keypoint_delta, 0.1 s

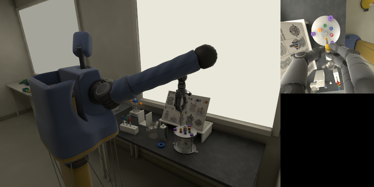R 287 609 1322, -3 100 -3, -77 -4 -64, 3, tips 0 -16 176, 15 14 178, -15 6 177. Base. Camera 954, -2 33 95, 100 6 0

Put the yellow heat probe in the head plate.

R499510504498499493505499499t500512495i500484493m500497499 B500500500
